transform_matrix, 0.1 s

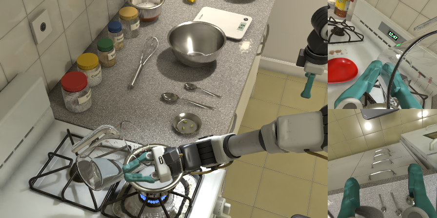R 339 -33 206, 0 0 -100, 0 100 0, 72. L 680 391 184, 82 57 -9, 57 -78 23, 2. Camera 405 854 939, 26 -65 -72, -93 -36 -1
right matrix: -1.000 0.002 -0.001 0.339 0.002 1.000 -0.003 -0.033 0.001 -0.003 -1.000 0.206; gripper: 0.072
left matrix: -0.060 0.574 0.817 0.680 0.246 -0.784 0.569 0.391 0.967 0.235 -0.094 0.184; gripper: 0.002

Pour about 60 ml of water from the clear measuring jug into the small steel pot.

right matrix: -1.000 0.002 0.000 0.339 0.002 1.000 -0.002 -0.033 0.000 -0.002 -1.000 0.206
left matrix: -0.030 0.582 0.813 0.688 0.278 -0.777 0.566 0.375 0.960 0.243 -0.138 0.194; gripper: 0.000
